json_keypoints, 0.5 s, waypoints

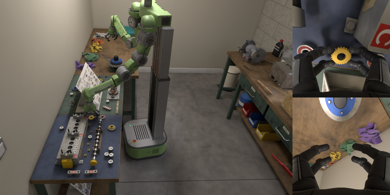R 282 -569 1127, 17 -33 -93, 88 47 0, 52, tips 19 -34 134, 18 34 133, -18 34 134, -18 -34 134. L 546 323 812, 0 0 -100, 100 0 0, 31, tips 19 24 130, 18 -23 129, -18 -23 129, -18 25 131. Base. Camera 482 1741 2023, -22 -78 -58, -97 23 5
{"right": {"points": [261.1, -529.1, 1238.8, 249.7, -585.6, 1127.5, 313.4, -551.9, 1127.2], "thumb": [18.6, -34.3, 133.6], "index": [18.4, 33.8, 133.5], "middle": [-18.4, 33.9, 133.7], "ring": [-18.4, -34.0, 133.7]}, "left": {"points": [546.3, 323.2, 931.7, 571.8, 323.1, 811.7, 520.5, 323.3, 811.8], "thumb": [19.1, 24.3, 130.5], "index": [18.4, -23.0, 129.4], "middle": [-18.4, -23.1, 129.5], "ring": [-18.4, 24.9, 130.7]}, "base": [0.0, 0.0, 0.000]}

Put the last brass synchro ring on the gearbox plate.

{"right": {"points": [261.1, -529.1, 1238.6, 249.7, -585.7, 1127.4, 313.5, -551.9, 1127.1], "thumb": [18.6, -34.3, 133.5], "index": [18.4, 33.9, 133.4], "middle": [-18.4, 33.5, 133.5], "ring": [-18.4, -33.4, 133.4]}, "left": {"points": [487.2, 297.0, 1044.6, 505.6, 300.5, 924.7, 469.4, 301.1, 924.6], "thumb": [18.6, 15.9, 126.5], "index": [18.4, -11.6, 125.8], "middle": [-18.4, -11.7, 125.9], "ring": [-18.4, 9.6, 123.1]}, "base": [0.0, -0.1, 0.000]}
